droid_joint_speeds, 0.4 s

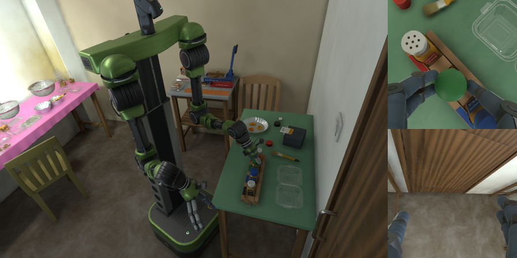R joints 20 0 129 37 -112 51, 525 -300 241, 69 -13 -72, 27 -87 41, 126, tips 0 -75 146, 12 74 147, -12 74 147. L joints -15 -8 118 -9 -69 159, 478 188 108, 11 36 -92, 89 -46 -7, 39, tips 0 27 145, 12 -29 147, -12 -29 146. Torso joints 657. Base. Camera 919 -687 1091, -57 56 -61, 76 64 -11

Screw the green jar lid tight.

[0.00, 0.00, -0.01, 0.00, 0.00, 0.00, 0.00, 0.000, 0.000, 0.000, 0.000, 0.000, 0.000, 0.000, 0.000, 0.000, 0.64, -0.03, 0.02, 1.56, -0.76, -2.43, 0.83, 0.000, -0.018, -0.004, 0.000, 0.015, -0.006, 0.000, 0.013, -0.004, 0.000, 0.000, 0.000, 0.000]
